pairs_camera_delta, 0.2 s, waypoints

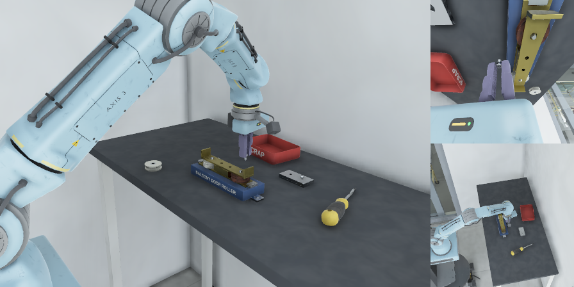R 72 20 948, -1 94 34, -63 26 -73, 10. Base. Camera 412, 1 -94 -33

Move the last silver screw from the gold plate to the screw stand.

position x=+31 y=+4 z=+7 rotation rx=-0.7 ry=+25.0 rz=+8.9 grip=-10 | base forward=+0 left=+0 turn_left=+0.0
